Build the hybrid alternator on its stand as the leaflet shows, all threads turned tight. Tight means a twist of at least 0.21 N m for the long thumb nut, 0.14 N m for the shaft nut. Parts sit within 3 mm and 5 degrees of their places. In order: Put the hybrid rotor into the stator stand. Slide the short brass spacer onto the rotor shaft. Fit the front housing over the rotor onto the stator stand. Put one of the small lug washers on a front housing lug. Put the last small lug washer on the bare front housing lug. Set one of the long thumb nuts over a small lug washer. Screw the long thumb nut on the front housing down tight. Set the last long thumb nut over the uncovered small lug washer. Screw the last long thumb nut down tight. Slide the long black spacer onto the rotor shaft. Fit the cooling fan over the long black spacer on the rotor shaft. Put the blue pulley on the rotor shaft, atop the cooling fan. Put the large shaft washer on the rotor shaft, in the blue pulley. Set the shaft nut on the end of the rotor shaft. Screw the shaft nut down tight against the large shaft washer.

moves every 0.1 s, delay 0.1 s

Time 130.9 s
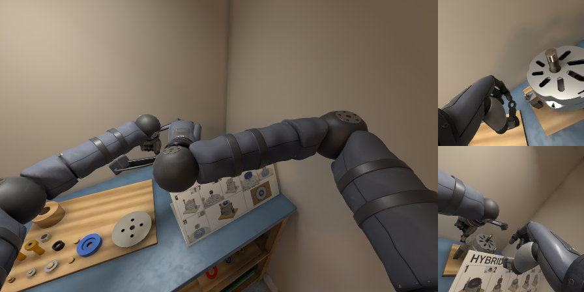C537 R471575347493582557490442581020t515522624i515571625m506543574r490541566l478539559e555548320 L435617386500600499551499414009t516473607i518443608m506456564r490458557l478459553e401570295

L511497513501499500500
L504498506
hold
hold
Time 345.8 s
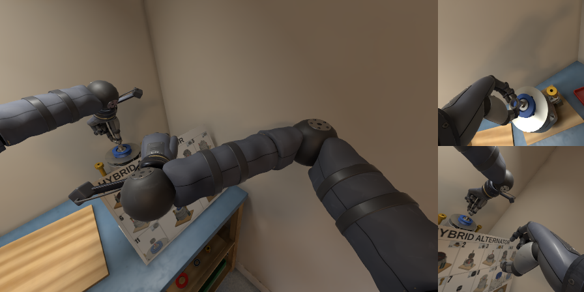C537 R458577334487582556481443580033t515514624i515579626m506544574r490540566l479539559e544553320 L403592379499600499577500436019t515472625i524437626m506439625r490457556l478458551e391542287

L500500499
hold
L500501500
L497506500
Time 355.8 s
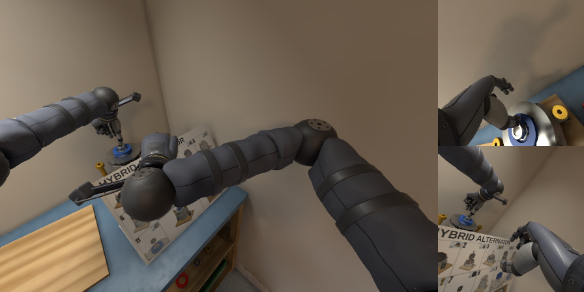C537 R459577334487582556481443580033t515514624i515579626m506544574r490540566l479539559e544553319 L396600390500600500576500435055t514483624i524413626m506413625r490460566l478461559e399549294

L500499479t500511500
L488499484t498508500
L482500492
L481501503t496501500
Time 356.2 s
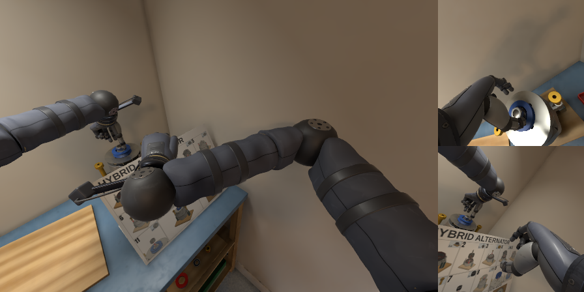C537 R458576334487582556481443580033t515514624i515579626m506544574r490540566l479539559e544553320 L396600383499600500577501436068t520496624i524413626m506413625r490460566l478461559e392547289

L484501512t496497500
L492500518t497493500
L501500521t501491500
L512501518t505491501
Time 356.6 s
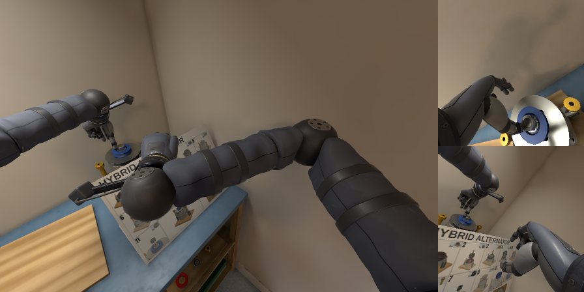C537 R458576334487582556481443580033t515514624i515579626m506544574r490540566l479539559e544553320 L390600386500600500576500435073t510501624i524413626m506413625r490460566l478461559e393549291

L521501511t508494501
L525501501t510498501
L523502491t509504501e496493496
L512502482t505510501e486493490
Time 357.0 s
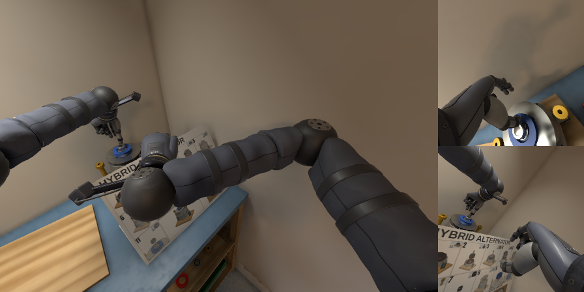C537 R459577334487582556481443580033t515514624i515579626m506544574r490540566l479539559e544553320 L396600390500600500576500435055t514483624i524413626m506413625r490460566l478461559e399549294

L499501479t500511500
L488499484t498506500
L482500491t494503500
L480500502t493500500
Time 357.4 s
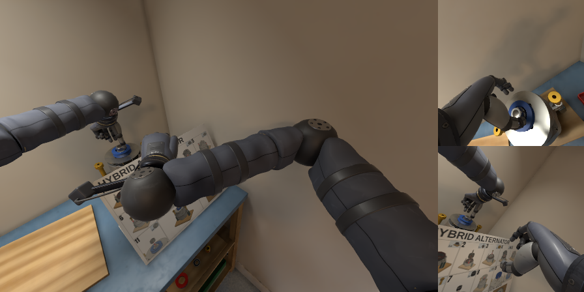C537 R458576334487582556481443580033t515514624i515579626m506544574r490540566l479539559e544553320 L397600383500600500576500436068t522496624i524413626m506413625r490460566l478461559e392547289

R499500500 L482500511t493496500
R500500500 L491500518t496492500
L501501522t500490500
R501501502 L513501518t504490501
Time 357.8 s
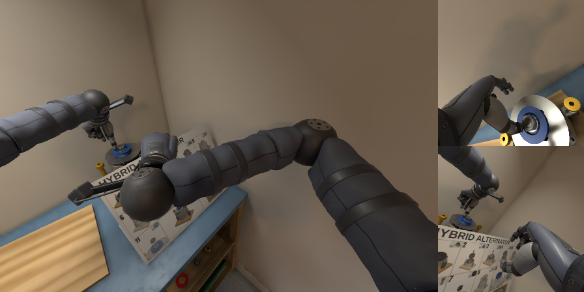C537 R458576334487582556481443580033t515514624i515579626m506544574r490540566l479539559e544553320 L390600386500600500576500436072t510500624i524413626m506413625r490460566l478461559e393549291

L521501511t507494501
L524500501t509499501
L521499490t508505500
L512499481t504510500e485492489
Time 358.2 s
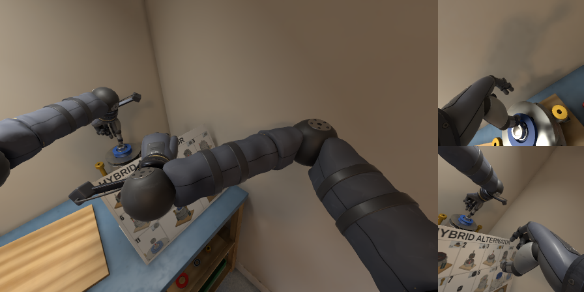C537 R459577334487582556481443580033t515514624i515579626m506544574r490540566l479539559e544553319 L396600390500600500576500435055t514483624i524413626m506413625r490460566l478461559e399549294

L503499478t500512500
R499499498 L499500485t498509500
L499501495t497506500
Lt497501500
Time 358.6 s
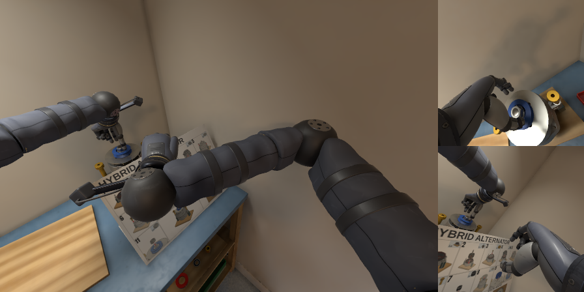C537 R458577334487582556481443580033t515514624i515579626m506544574r490540566l479539559e544553320 L398601383499600500577501436066t518494624i524413626m506413625r490460566l478461559e392547290

Lt497498500
hold
hold
L500499499
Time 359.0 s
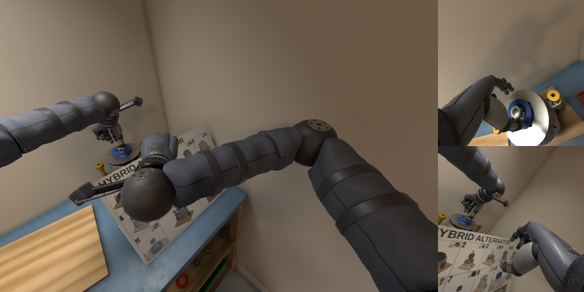C537 R458577334487582556481443580033t515514624i515579626m506544574r490540566l479539559e544553320 L399601383500600500576500436067t515495624i524413626m506413625r490460566l478461559e392547289

hold
hold
hold
hold
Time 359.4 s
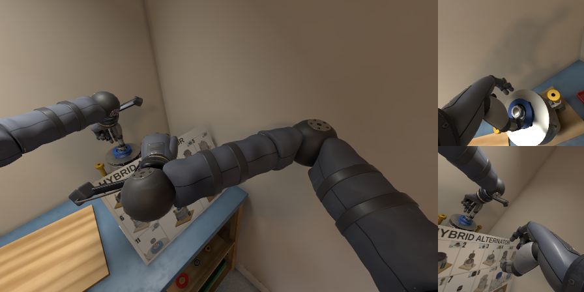C537 R458577334487582556481443580033t515514624i515579626m506544574r490540566l479539559e544553320 L399601383500600500576500436066t515494624i524413626m506413625r490460566l478461559e392547290

hold
Li499499500m500501500
Lt500504500i497494500m499513496
Lt500510501i495488500m499534480
Lt500516500i494486499m500539462
